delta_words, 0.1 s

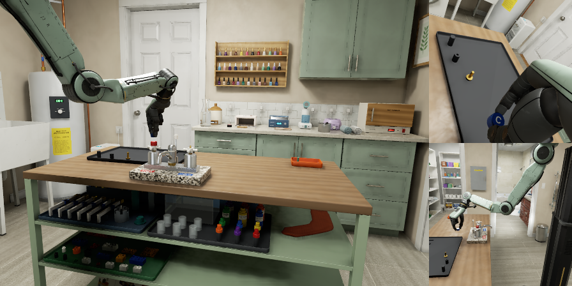R -271 171 1239, 0 100 -1, -51 0 86, 8, tips 19 38 148, 21 76 150, 9 54 76, -14 52 67. Base. Camera 1143, 0 17 99, 100 -2 0

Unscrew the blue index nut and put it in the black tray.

R left 27 down 40 away 28 tipaway 1 cw 3 close 8t501518495i503484495m500500500r500500500 B500500500
